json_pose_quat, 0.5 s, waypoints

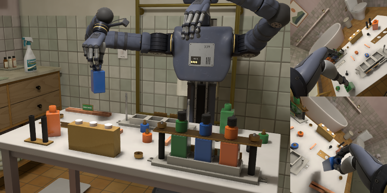R 529 -389 1087, 0 0 -100, 99 -12 0, 17, tips 15 31 124, 24 63 126, 6 63 125, -10 41 58, -21 40 52. L 546 -19 1213, 0 0 -100, -94 34 0, 96, tips 15 12 123, 21 -106 124, 4 -106 125, -13 -107 122, -28 -104 102. Base. Camera 1753 72 1277, -95 -21 -24, -21 98 0
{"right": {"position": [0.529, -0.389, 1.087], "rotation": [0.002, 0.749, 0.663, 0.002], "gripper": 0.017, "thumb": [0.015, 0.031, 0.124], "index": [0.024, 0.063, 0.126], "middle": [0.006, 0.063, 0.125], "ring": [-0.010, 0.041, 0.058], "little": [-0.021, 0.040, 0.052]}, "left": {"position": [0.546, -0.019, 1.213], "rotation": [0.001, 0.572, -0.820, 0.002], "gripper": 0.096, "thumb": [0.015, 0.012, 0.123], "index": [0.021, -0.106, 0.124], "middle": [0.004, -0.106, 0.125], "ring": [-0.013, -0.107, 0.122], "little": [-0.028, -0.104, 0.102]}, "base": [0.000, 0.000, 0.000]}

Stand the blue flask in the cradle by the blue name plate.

{"right": {"position": [0.535, -0.270, 1.117], "rotation": [0.001, 0.606, 0.796, -0.001], "gripper": 0.002, "thumb": [0.017, 0.050, 0.118], "index": [0.022, 0.051, 0.122], "middle": [0.006, 0.054, 0.121], "ring": [-0.010, 0.043, 0.056], "little": [-0.021, 0.041, 0.051]}, "left": {"position": [0.545, -0.018, 1.213]}}
